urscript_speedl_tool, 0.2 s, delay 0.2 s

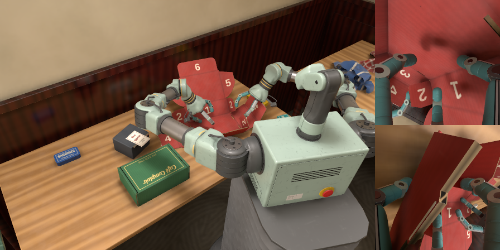R 280 955 1159, -52 83 -19, -78 -56 -27, 83, tips 0 -51 147, 42 24 146, -42 24 147. L 99 976 1136, 55 82 12, -83 55 8, 73, tips 0 43 146, 39 -23 147, -39 -23 147. Base. Camera 1796, 0 67 74, 100 0 0

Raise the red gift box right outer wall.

speedl(in_tool([0.002, 0.083, -0.004, 0.74, -0.01, 0.00]), a=5) # right
rq_move(142) # right
set_thumb([0.000, 0.026, -0.003]) # right
set_index([-0.031, -0.019, -0.005]) # right
set_middle([0.031, -0.017, -0.005]) # right
speedl(in_tool([0.000, 0.001, -0.001, 0.00, 0.00, 0.00]), a=5) # left
rq_move(107) # left
set_thumb([0.000, 0.000, 0.000]) # left
set_index([0.000, 0.000, 0.000]) # left
set_middle([0.000, 0.000, 0.000]) # left
set_base([0.000, 0.000, 0.00])
